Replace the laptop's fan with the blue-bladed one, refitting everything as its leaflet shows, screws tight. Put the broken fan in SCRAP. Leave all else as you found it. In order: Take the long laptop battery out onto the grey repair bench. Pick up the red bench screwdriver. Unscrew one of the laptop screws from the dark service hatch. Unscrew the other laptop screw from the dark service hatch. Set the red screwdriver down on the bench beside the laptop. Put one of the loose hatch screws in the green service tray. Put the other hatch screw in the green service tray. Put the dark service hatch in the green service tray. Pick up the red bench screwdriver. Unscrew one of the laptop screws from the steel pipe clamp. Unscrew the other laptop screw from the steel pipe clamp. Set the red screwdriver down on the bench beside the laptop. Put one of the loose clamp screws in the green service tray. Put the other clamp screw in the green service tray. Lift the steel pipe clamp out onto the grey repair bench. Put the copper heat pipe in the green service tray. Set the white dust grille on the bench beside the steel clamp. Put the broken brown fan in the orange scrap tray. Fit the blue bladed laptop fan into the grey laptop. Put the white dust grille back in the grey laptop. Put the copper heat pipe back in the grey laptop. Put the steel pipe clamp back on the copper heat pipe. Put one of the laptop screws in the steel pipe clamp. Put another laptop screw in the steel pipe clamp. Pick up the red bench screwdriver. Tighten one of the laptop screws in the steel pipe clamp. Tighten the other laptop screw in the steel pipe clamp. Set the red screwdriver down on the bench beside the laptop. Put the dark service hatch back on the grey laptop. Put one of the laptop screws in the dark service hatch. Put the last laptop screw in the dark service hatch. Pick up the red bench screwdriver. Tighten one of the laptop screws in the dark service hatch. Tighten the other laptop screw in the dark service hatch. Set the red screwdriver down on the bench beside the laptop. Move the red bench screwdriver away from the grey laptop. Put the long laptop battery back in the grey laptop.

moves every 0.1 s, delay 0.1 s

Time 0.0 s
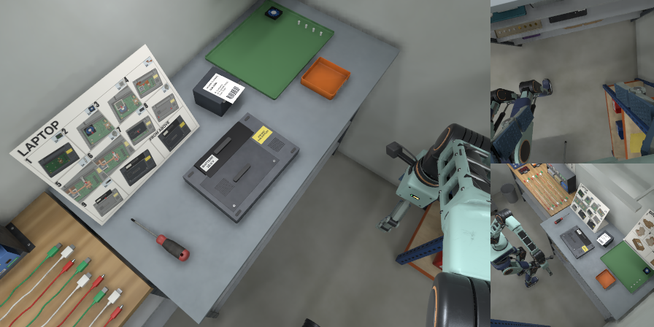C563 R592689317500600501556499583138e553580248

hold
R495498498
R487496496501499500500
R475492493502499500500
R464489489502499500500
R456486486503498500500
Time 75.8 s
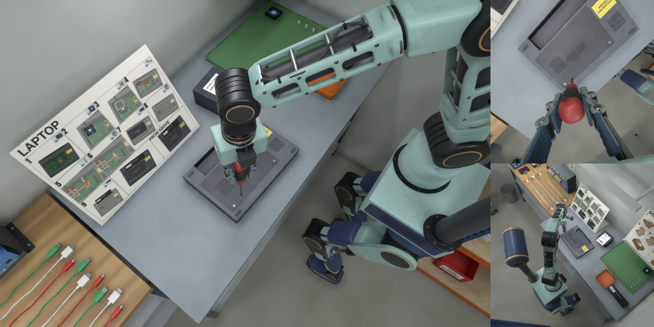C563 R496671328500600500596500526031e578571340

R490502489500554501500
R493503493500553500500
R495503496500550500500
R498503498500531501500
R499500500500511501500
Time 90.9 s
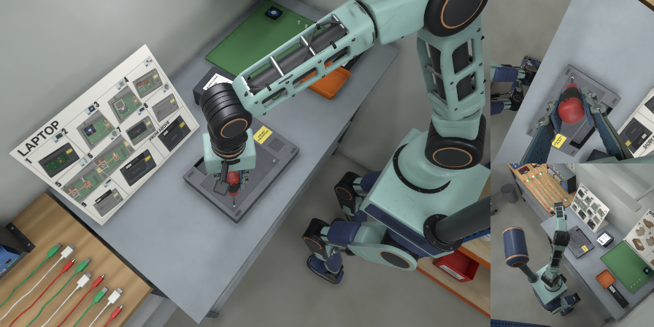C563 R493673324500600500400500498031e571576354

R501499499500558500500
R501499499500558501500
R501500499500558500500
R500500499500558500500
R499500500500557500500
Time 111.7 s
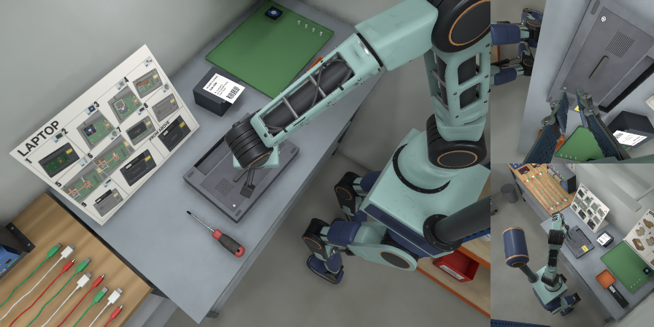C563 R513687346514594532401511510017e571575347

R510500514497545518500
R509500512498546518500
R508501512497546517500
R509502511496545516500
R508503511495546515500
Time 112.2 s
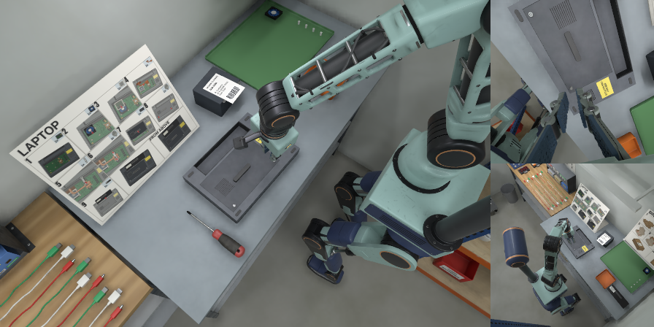C563 R518688353502598518445486582017e586568347

R507504510495546514500
R507508509494546513500
R506513508493546512500
R504523506494545510500
R502534503496542509500
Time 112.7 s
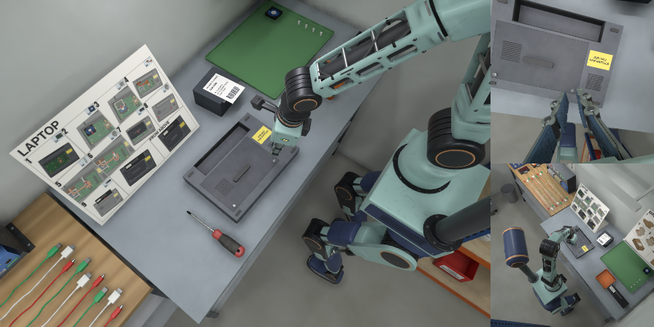C563 R521693358489599511531493595017e595566346

R501533500498530507500
R501525500500517505500
R500514500501508503500
hold
R500500500500500501500
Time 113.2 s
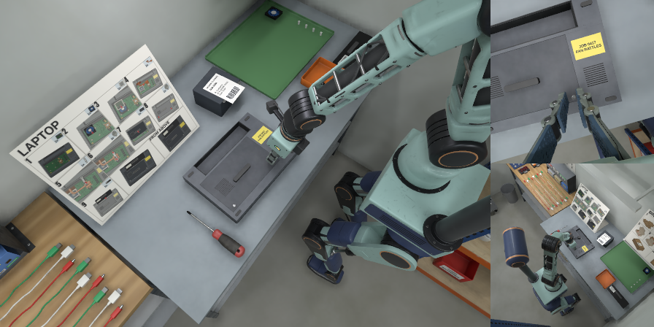C563 R522706359485598514566500575017e587568346

hold
hold
hold
R500502500
R500503501
R500505501
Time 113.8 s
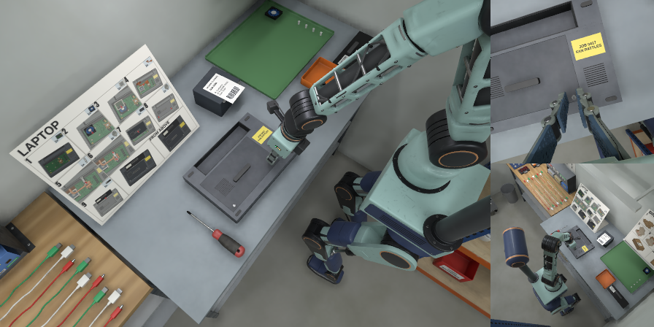C563 R522706359484598513565500576018e587568346

R501505501
R501505500
R500504500
R500504500
R500504500
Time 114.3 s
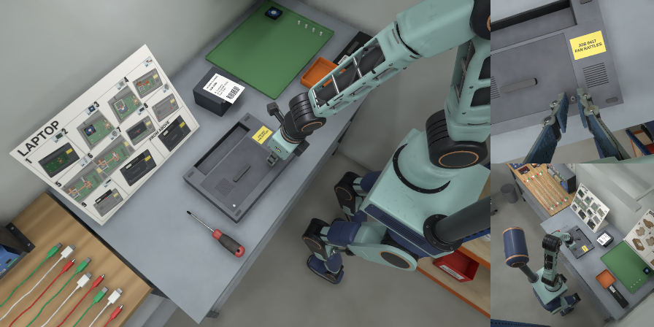C563 R522708359484598514565500576017e585569346

R500505500
R500505500
R500500500
hold
hold
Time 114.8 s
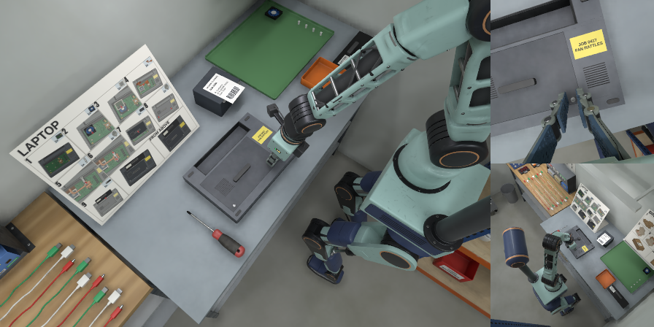C563 R522709359484598514565500576018e584569346

hold
hold
hold
R500500500500500500483
hold
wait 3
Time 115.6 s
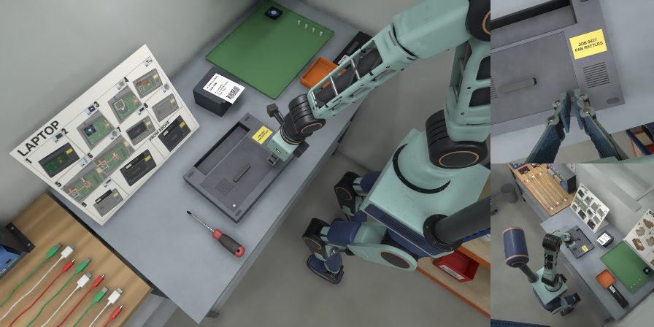C563 R522709359484598513565500576008e584569346

hold
hold
R500497500
R500496500
R500497500
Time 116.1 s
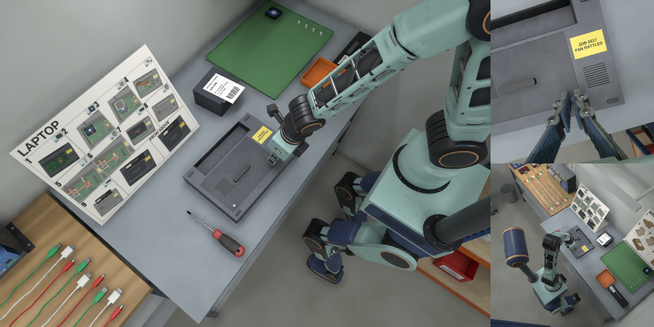C563 R522709359484598513565500576007e584569346

hold
hold
R501491503
R502482509
R506483526
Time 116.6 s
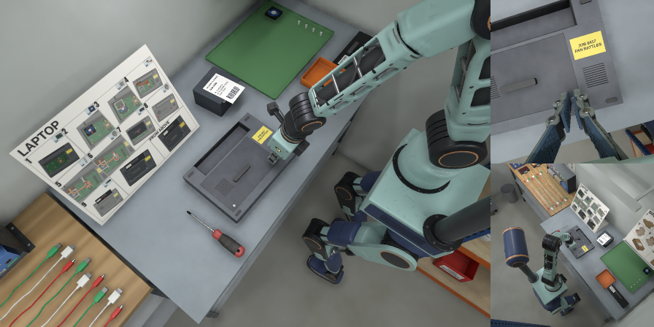C563 R522707359484598514565500576007e586568346

R509491544
R511497553
R512499554
R512500554
R511500554
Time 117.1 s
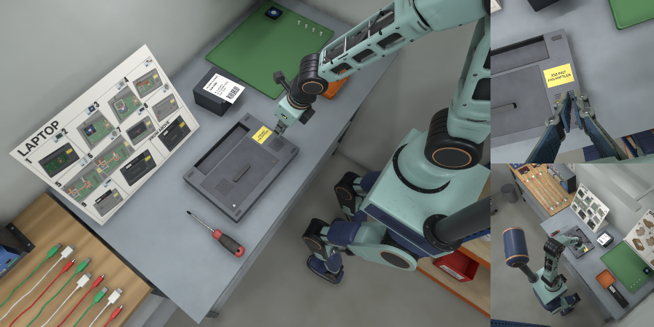C563 R527702382484598513565501576007e592567353

R511500555
R511500554
R512500555
R512500554
R511500554
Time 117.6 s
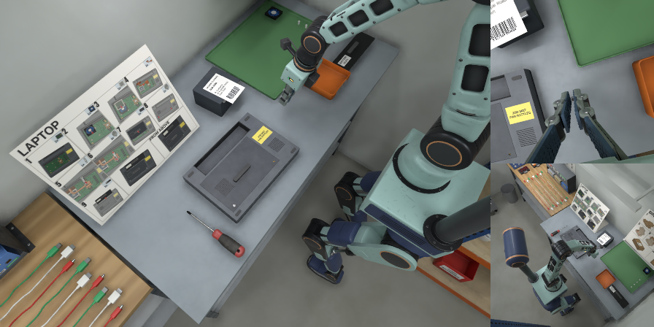C563 R533702411484598513565500576007e592570365

R511500554
R511500555
R511500554
R511500555
R511500554
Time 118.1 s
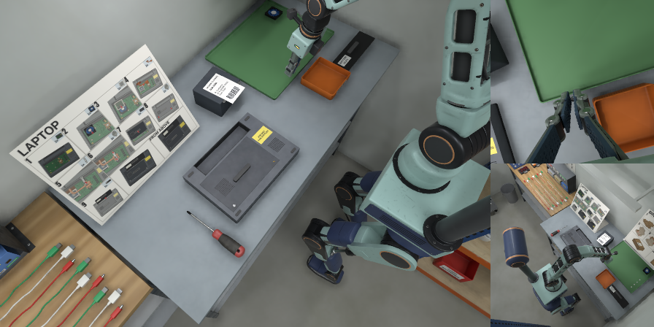C563 R540702441484598513565500576007e592576380

R511500555
R511500555
R511500554
R511500555
R511500555
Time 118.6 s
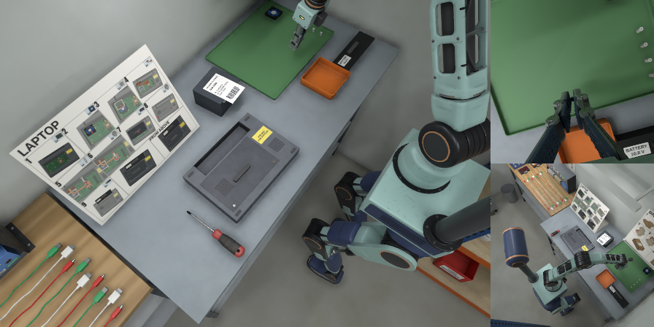C563 R546702471484598513565500576007e593586397

R511500554
R511500554
R511502554
R510506551
R510510547
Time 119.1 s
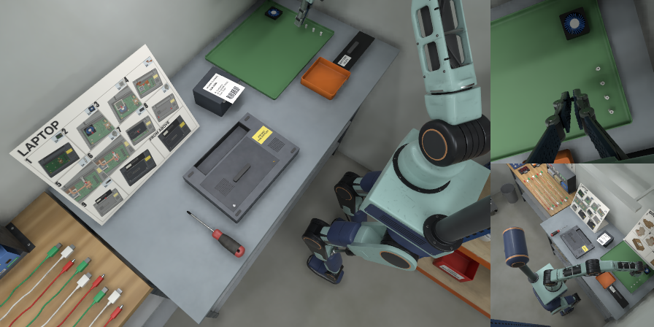C563 R552702500484598513565500576007e594605414

R506514529
R501516511501500500500
R499510502
hold
hold
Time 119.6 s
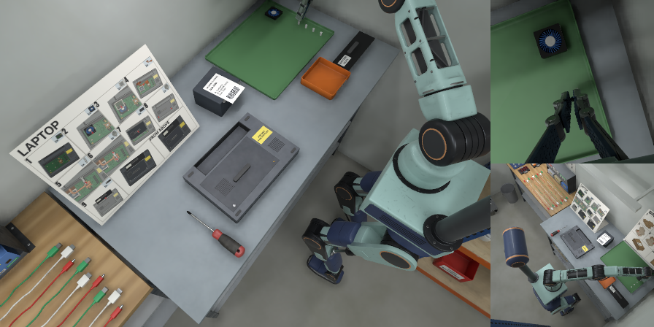C563 R555709513484598513565500576007e593622423

hold
hold
R500490500
R502482500
R510488496
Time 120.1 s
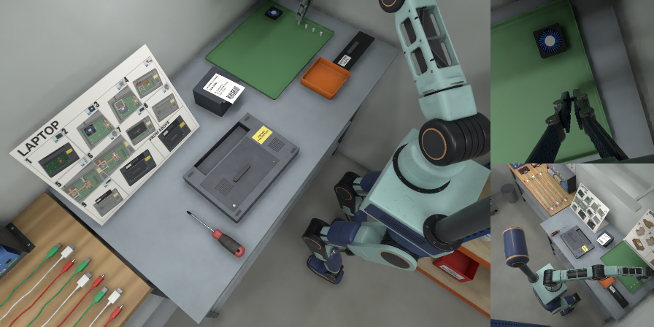C563 R555708513484598514565500576007e594621422

R517502493
R514512495
R505515498
R500511500
hold
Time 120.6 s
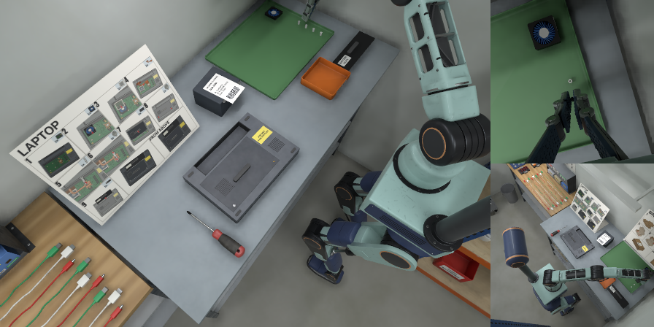C563 R560708511484598514565500576007e597616421

hold
hold
hold
R500501500
R501502500
R502503500
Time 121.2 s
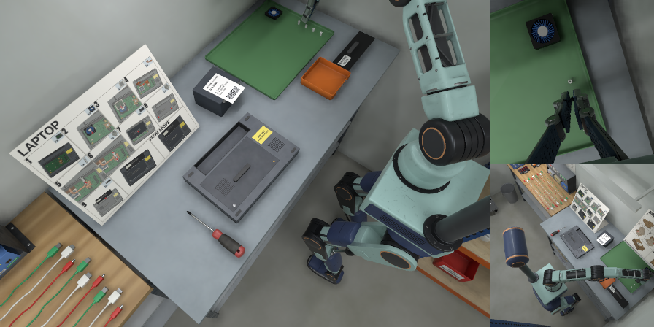C563 R560709511484598514565500576007e597617421

R503503501
R502503501
R500504500
R500505500
R500505500
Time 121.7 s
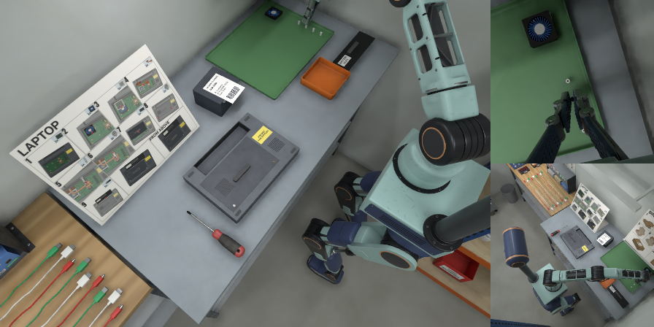C563 R561711512484598513565500576007e597617422

R500505500
R500505500
R500505500
R500505500
hold
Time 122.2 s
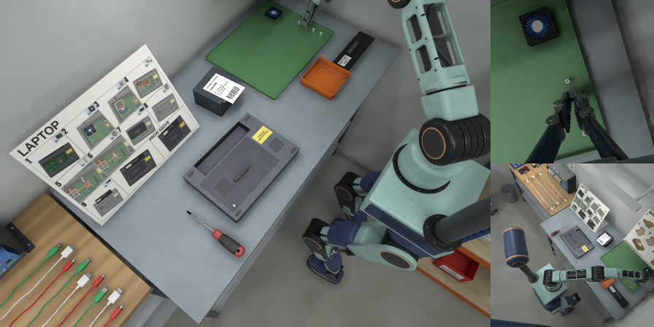C563 R561714512484598513565500576007e597618422

R500500500
hold
hold
hold
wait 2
R500500500500500500514
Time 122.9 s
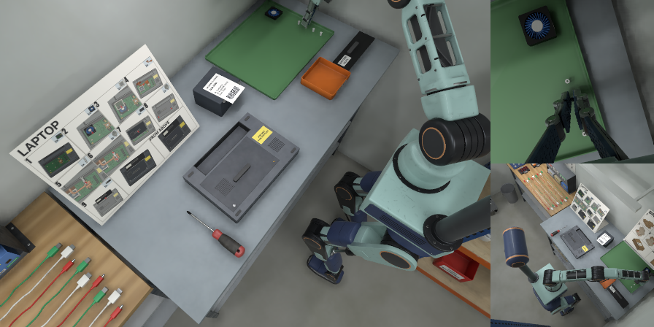C563 R561714512484598514565500576007e597618422

R500500500500500500510
hold
hold
R500495500
R500485500
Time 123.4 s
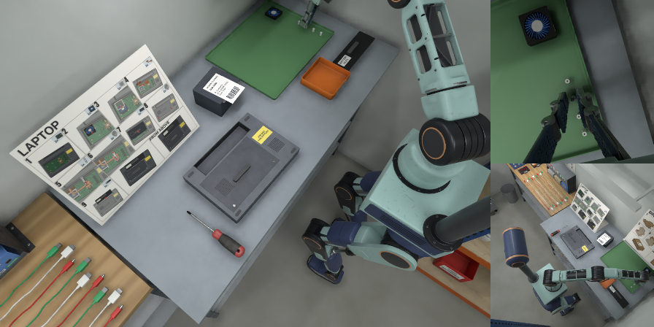C563 R561714512484598514565500576018e597618422

R497476493
R492473479
R487478464
R483487454500500500500
R481495449
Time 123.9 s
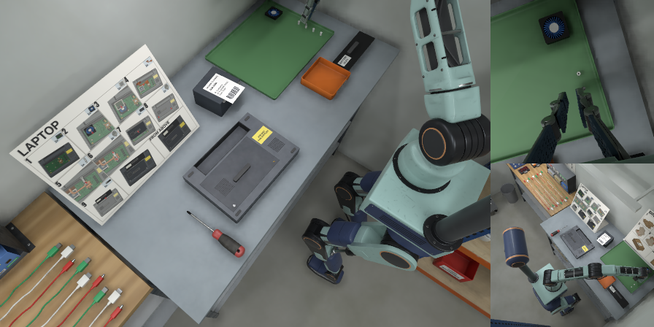C563 R558703503484598514565500576018e597605415

R481499448
R481500448
R482500449
R482500449
R482500449499500501500
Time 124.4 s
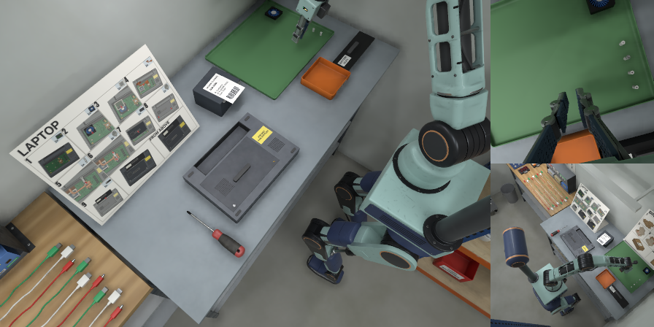C563 R548702475484598515565499576018e593588399

R482500449
R482500449500500500500
R481500449
R481500448
R482500450
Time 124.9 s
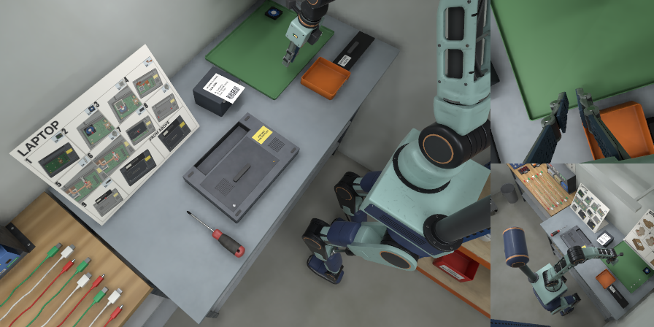C563 R537702447483597515565499576018e590578383

R481500449
R481500448
R482500448
R482500449
R481500449500500501500
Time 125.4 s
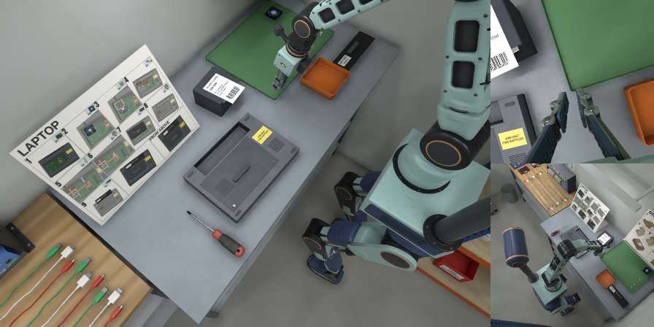C563 R527702419483597515566499576018e587572369

R481500449
R481500449
R482500449
R481500448
R481500449
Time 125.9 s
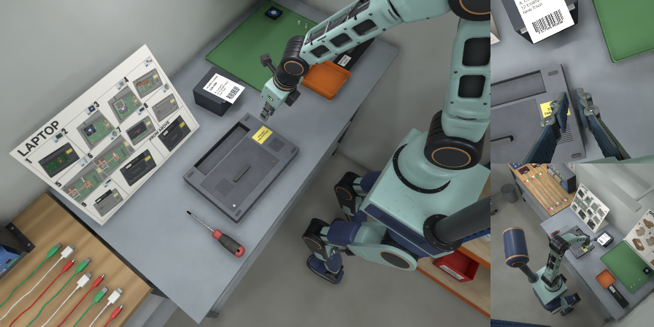C563 R517702392483597515566500575018e584570356

R481500449
R481500449500499500500
R481500449
R481501449500500501500
R482501449
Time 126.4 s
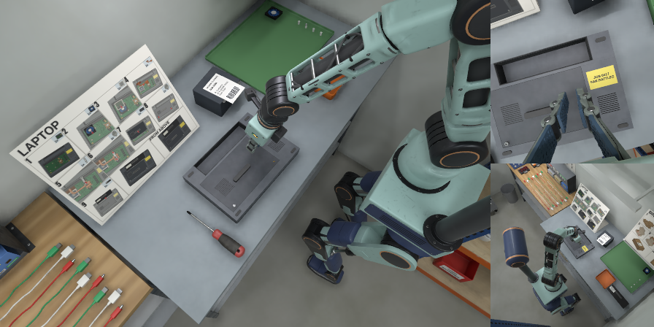C563 R506702363483597516565499576018e580571345

R481500449
R482500450
R482501450
R482502451
R485505460500500501500
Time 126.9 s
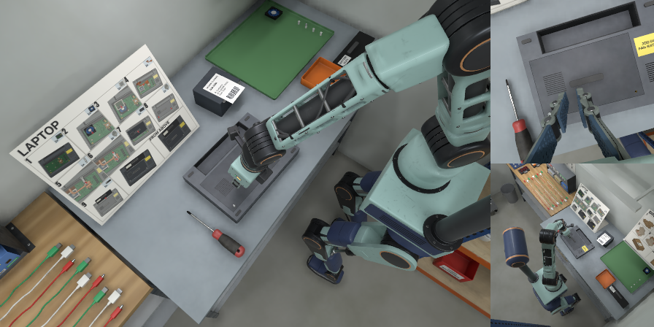C563 R496702336482597516565500576018e573575334

R491510476
R496510490
R499506498
hold
R500500500
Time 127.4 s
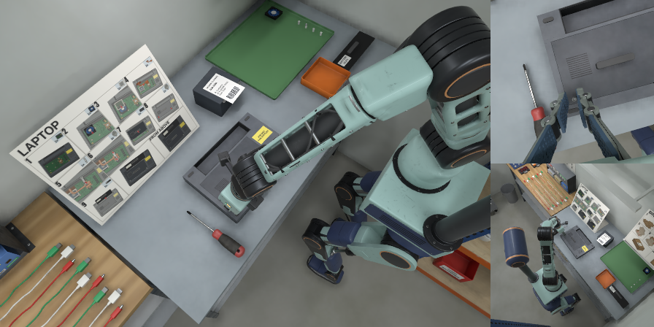C563 R492706324482597516566500575018e568579328

hold
R500500500
R501502500
R501504500
R501506499
R500506499
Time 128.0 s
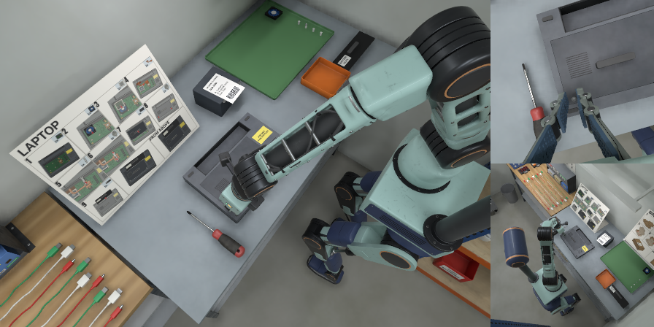C563 R492707324481597516565500576018e567579328

R500506500
R500506501
R501506500
R500500500
hold
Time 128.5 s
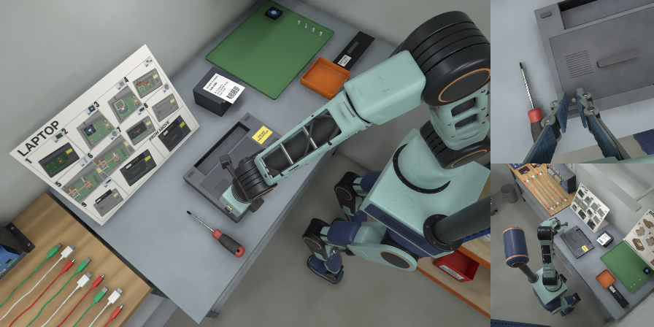C563 R492709324481597516565500576017e566580327

hold
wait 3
R501500500500500500483
R501501499
hold
R500500500
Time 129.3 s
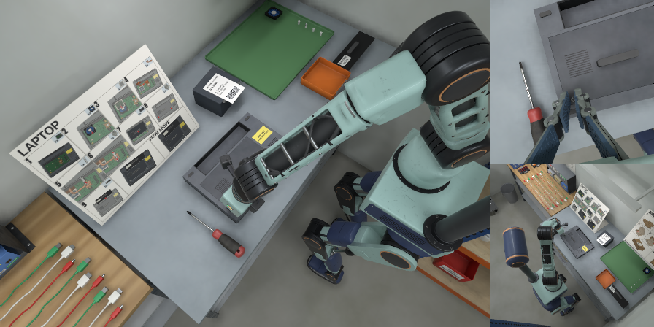C563 R492710323481597516565500576008e566580327

hold
hold
hold
R500498500
R500496500
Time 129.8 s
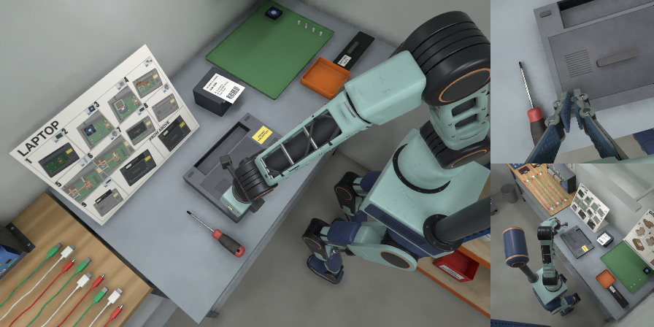C563 R492709324481597516565500576008e566580327

R500496500
hold
hold
R500499500
R501491503
R503483509
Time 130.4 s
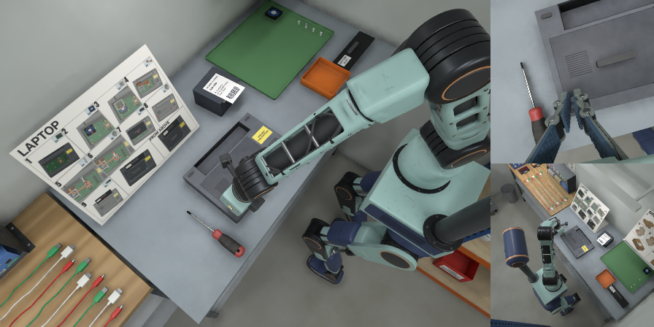C563 R492708324481597516565500576008e567579327

R508485525
R513491542
R515496551
R516498551500500499500
R517500551
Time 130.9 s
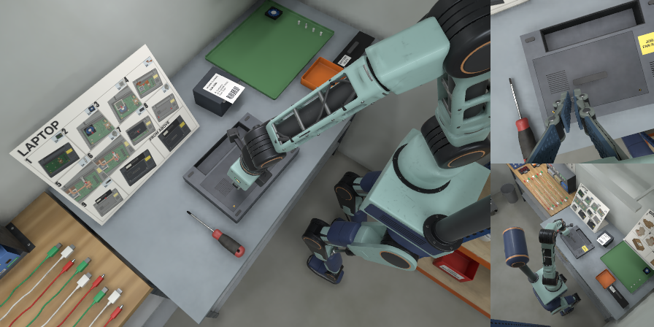C563 R497702340481597516565501576008e574574335

R517501552
R516500552
R516500552
R516500552
R516500552
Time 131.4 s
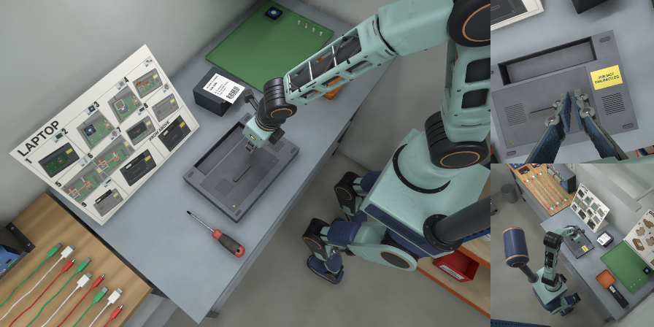C563 R506702368482597516565500576008e580571346

R517500552
R517500552
R516500552
R516500553
R516500552
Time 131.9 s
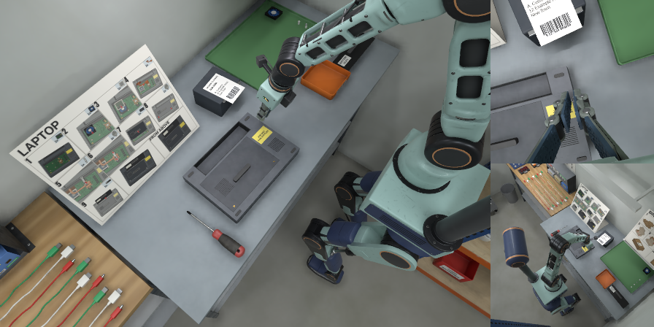C563 R515702397482597516565500576008e583571358

R516499551
R516500551
R516500552
R516500553
R516500552
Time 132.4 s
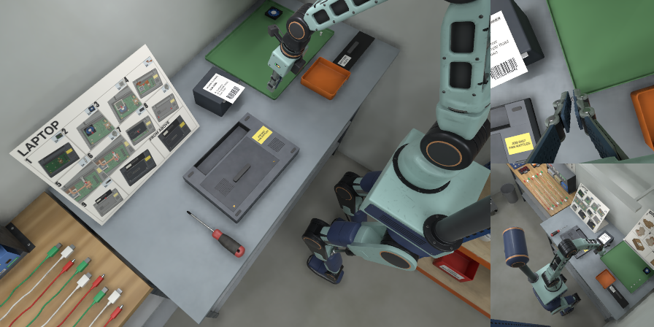C563 R524702425482597516565500576008e586574372

R516500551
R516500552
R516500552
R516500552
R517500553
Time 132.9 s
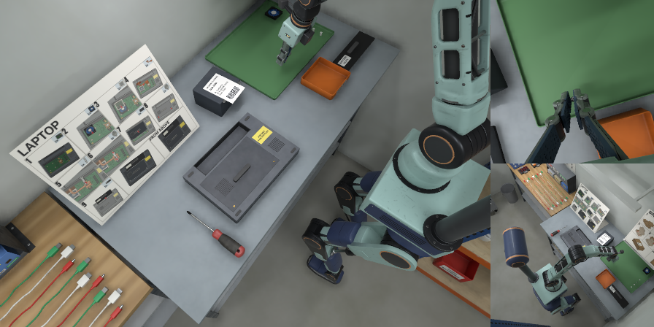C563 R533702453482597516565500576008e588581387

R517500553
R516500552
R516500553
R516500552
R516500553
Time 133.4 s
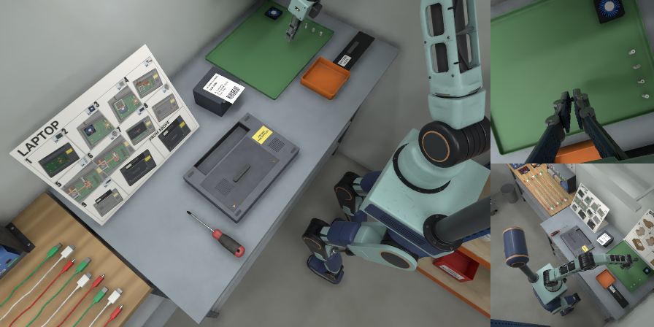C563 R542702482482597516565500576008e591592403

R515501552
R516502552
R515506549
R513510544
R507515527
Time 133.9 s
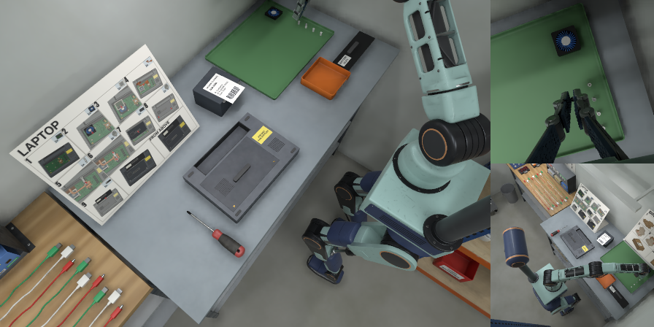C563 R551703510482597515565500576008e593613419

R502517510
R500510501
R500503500500500500500
hold
hold
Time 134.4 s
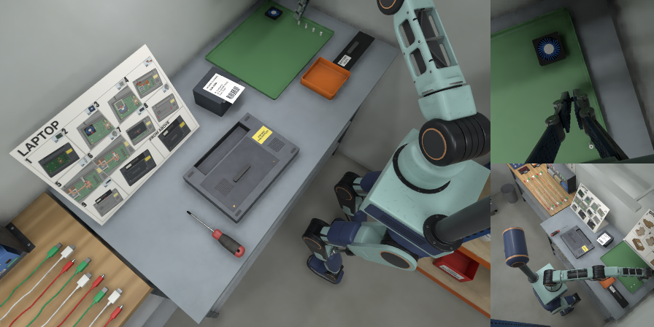C563 R554709516482597516565499576008e594624423

hold
R501501500
R502502501
R502502501
R502502500
R501503500
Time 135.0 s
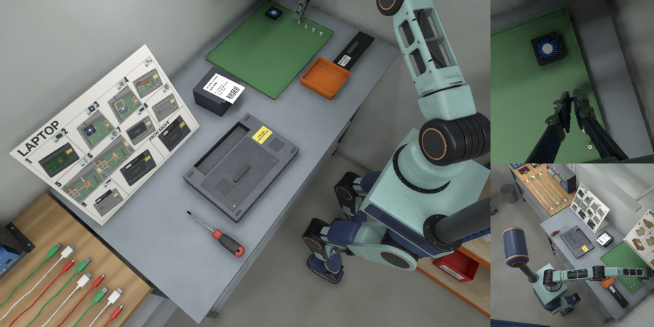C563 R554710517482597516565500576008e594624424

R501504500
R500506500
R500505500
R500505500
R500505500
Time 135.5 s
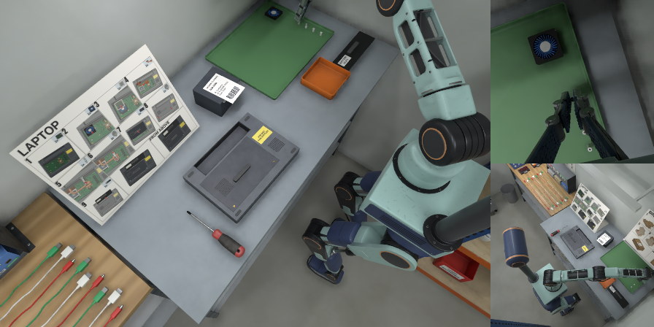C563 R554712517482597516565500576008e594625424

R500505500
R500504500
hold
R500500500
hold
